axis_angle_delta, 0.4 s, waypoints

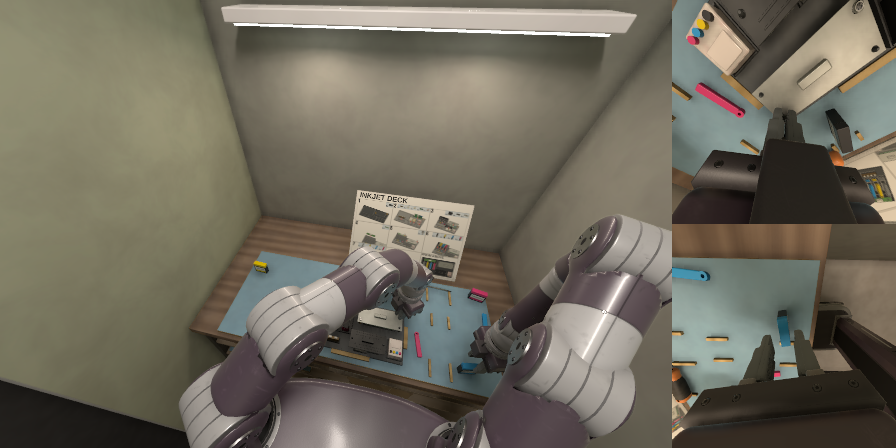R 305 -325 98, 0 0 -100, -99 -16 0, 30. L 430 -129 52, 0 1 -100, 81 58 0, 7. Base. Camera 23 12 838, 70 13 -70, 18 -98 0

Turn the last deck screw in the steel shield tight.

right position: 0.0 0.0 0.0
left position: 0.0 0.0 -0.1; rotation: 0.00 0.00 -1.00 37.3; gripper: 0.0
base: 0.0 0.0 0.0
